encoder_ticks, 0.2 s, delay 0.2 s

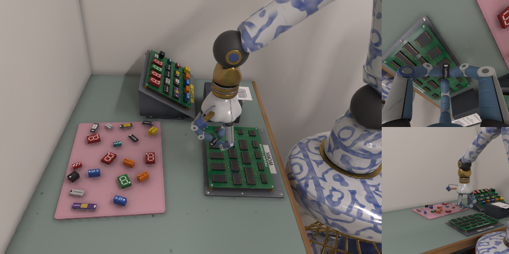R joints -12 12 -9 120 1 48 67, 433 21 78, 1 -1 -100, 43 -90 2, 19, tips 0 -16 133, 14 10 132, -16 9 132. Torso joints 483. Base. Camera 524 604 594, -3 -78 -63, -100 0 6
1913,2182,1946,3412,2064,2591,2806,19,0,-16,133,14,10,132,-16,9,132,483,0,0,2048

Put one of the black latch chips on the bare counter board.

2015,2127,1948,3555,2048,2498,2360,4,0,-14,132,12,7,131,-17,9,132,483,0,0,2048
